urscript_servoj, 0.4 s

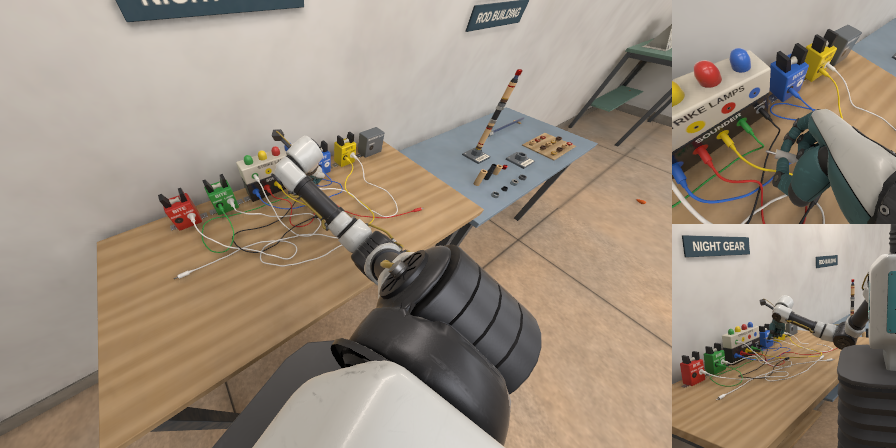R joints 23 32 91 8 -88 87, 533 -484 99, 38 23 -90, 15 -97 -18, 1, tips 17 35 107, 20 56 108, 6 45 63, -10 43 56, -22 41 51. Torso joints 378. Base. Head -51 49. Camera 49 -67 627, 40 -51 -76, -78 -62 1
servoj([0.4095, 0.5502, 1.5897, 0.1317, -1.5391, 1.5182])
rq_move(253)
set_thumb([0.017, 0.035, 0.107])
set_index([0.020, 0.056, 0.108])
set_middle([0.006, 0.045, 0.063])
set_ring([-0.010, 0.043, 0.056])
set_little([-0.022, 0.041, 0.051])
set_torso([0.378])
set_base([0.000, 0.000, 0.0000])
set_head([-0.8975, 0.8487])

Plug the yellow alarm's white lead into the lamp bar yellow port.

servoj([0.6917, 0.2607, 1.2571, -0.2762, -1.6615, 1.8347])
rq_move(254)
set_thumb([0.019, 0.047, 0.100])
set_index([0.021, 0.044, 0.101])
set_middle([0.006, 0.044, 0.063])
set_little([-0.021, 0.041, 0.052])
set_base([0.000, 0.000, -0.0001])
